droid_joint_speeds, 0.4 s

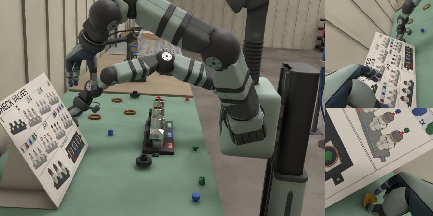R joints 111 0 48 53 35 -17 -42, 679 -13 24, 0 -1 -100, 92 39 0, 12, tips 13 22 105, 13 57 106, 5 36 62, -8 34 55. L joints 162 35 28 65 59 -62 -90, 504 349 315, -1 0 -100, -82 57 1, 66, tips 13 0 105, 20 -79 106, 5 -78 106, -8 -34 55. Torso joints 621. Base. Camera 216 1253 547, 9 -95 -29, -99 -11 5

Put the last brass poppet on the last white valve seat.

[0.00, 0.00, 0.00, 0.00, 0.00, 0.00, 0.00, 0.99, 0.000, 0.019, 0.000, 0.003, -0.027, 0.001, 0.000, 0.000, 0.000, 0.000, 0.000, 0.000, 0.00, 0.00, 0.00, 0.00, 0.00, 0.00, 0.00, 0.18, 0.000, 0.000, 0.000, 0.000, 0.000, 0.000, 0.000, 0.000, 0.000, 0.000, 0.000, 0.000, 0.000, 0.000, 0.000, 0.000]
